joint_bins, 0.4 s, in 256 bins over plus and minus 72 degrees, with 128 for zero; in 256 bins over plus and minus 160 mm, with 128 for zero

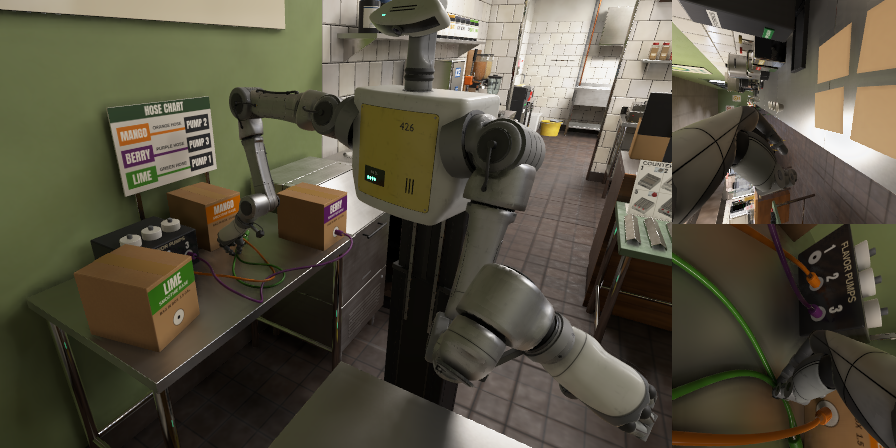R joints 21 94 -106 116 -10 -56 116, 214 -622 20, -36 -36 -86, 88 -43 -19, 0, tips 17 40 136, 17 60 137, 7 48 68, -11 45 61. L joints 19 4 32 116 -72 -114 -7, 294 536 275, -69 14 -71, -19 -98 -1, 14, tips 15 -30 134, 17 -72 135, 7 -47 80, -11 -43 71. Torso joints 865. Base. Camera 826 560 709, -63 -67 -41, -73 68 2

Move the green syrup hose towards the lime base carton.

130 124 122 136 113 120 119 1 128 128 128 128 128 128 128 128 128 128 128 128 128 128 128 128 128 128 127 32 128 128 128 128 128 128 128 128 128 128 128 128 126 128 128 128
